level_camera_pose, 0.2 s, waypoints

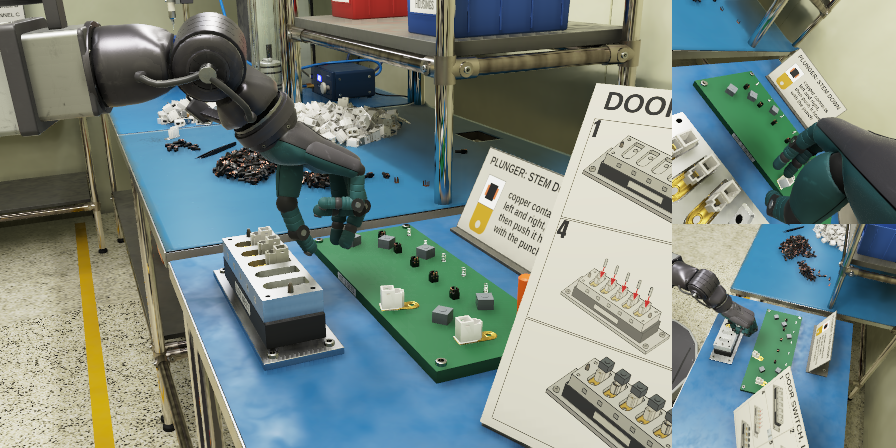R -21 279 737, 6 99 -11, 85 1 53, 23, tips 15 29 122, 24 67 122, 6 67 123, -9 31 79, -18 32 70. Base. Camera 368, -1 34 94, 100 4 0
R495570434506599489585501553023t500500500i500500500m500500500r500500500l500500500 B500500500

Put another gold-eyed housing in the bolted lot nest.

R500572433498599486599500485024r500500498l500500501
